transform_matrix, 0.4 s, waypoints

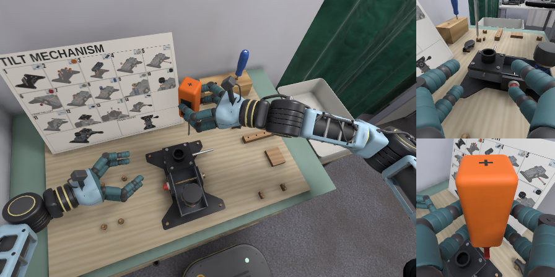R 561 68 257, 63 68 -37, 73 -68 0, 35, tips 19 -25 129, 19 26 131, -19 26 131, -19 -25 130. L 492 247 125, 24 -94 -22, -97 -25 -1, 59, tips 19 38 131, 19 -38 131, -19 -37 132, -19 38 131. Base. Camera 253 182 692, 42 -25 -87, -33 -94 11
right matrix: 0.250 0.733 0.632 0.561 0.267 -0.680 0.683 0.068 0.930 -0.002 -0.366 0.257; gripper: 0.035; thumb: 0.019 -0.025 0.129; index: 0.019 0.026 0.131; middle: -0.019 0.026 0.131; ring: -0.019 -0.025 0.130
left matrix: 0.048 -0.969 0.243 0.492 -0.216 -0.247 -0.945 0.247 0.975 -0.007 -0.221 0.125; gripper: 0.059; thumb: 0.019 0.038 0.131; index: 0.019 -0.038 0.131; middle: -0.019 -0.037 0.132; ring: -0.019 0.038 0.131
base: 0.000 0.000 0.000

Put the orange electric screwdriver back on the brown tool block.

right matrix: 0.402 0.372 0.837 0.658 0.173 -0.928 0.330 -0.016 0.899 0.012 -0.437 0.265; gripper: 0.021; thumb: 0.019 -0.003 0.122; index: 0.018 -0.010 0.113; middle: -0.020 -0.011 0.112; ring: -0.020 0.010 0.114
left gripper: 0.060; middle: -0.019 -0.038 0.132; ring: -0.019 0.038 0.132
